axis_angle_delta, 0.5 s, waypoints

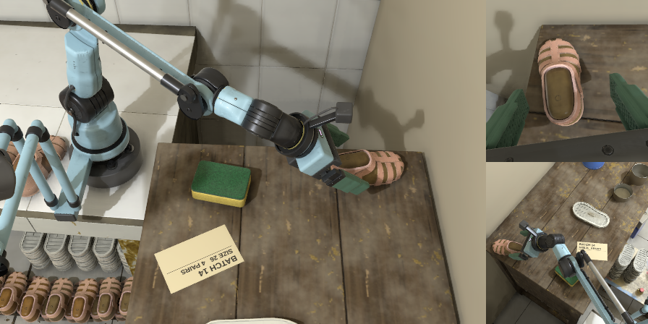R 498 -165 60, 71 18 -68, 24 -97 0, 94. Camera 338 -700 769, -2 60 -80, 100 4 0

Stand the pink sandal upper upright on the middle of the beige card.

position: 1.1 0.3 -1.1; rotation: 0.05 0.23 -0.97 0.1; gripper: 5.4
